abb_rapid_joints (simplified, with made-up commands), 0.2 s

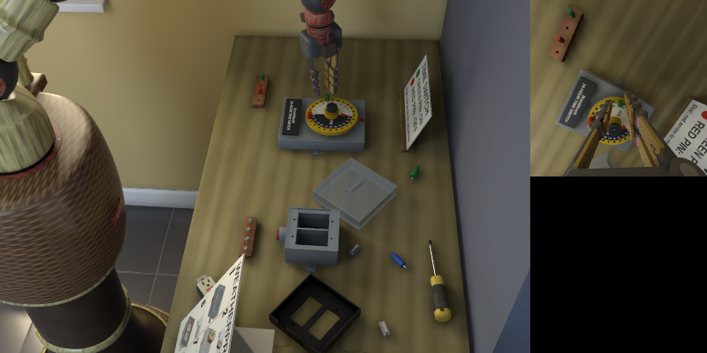R joints -39 51 24 60 0 39 96, 610 477 961, 6 5 -100, 83 55 8, 26. Torso joints 424. Base. Camera 699 -813 2055, -13 66 -74, 99 14 -5
MoveAbsJ [-39.4,51.3,24.1,60.4,0.2,39.4,95.7], v10, fine, tool0;
g_MoveTo 25.8;
Set_torso [424.3];
Set_base [0.0,0.0,0.0];

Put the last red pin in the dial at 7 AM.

MoveAbsJ [-42.3,42.7,29.8,69.3,-0.7,26.8,96.4], v300, fine, tool0;
Set_base [0.1,0.0,0.0];
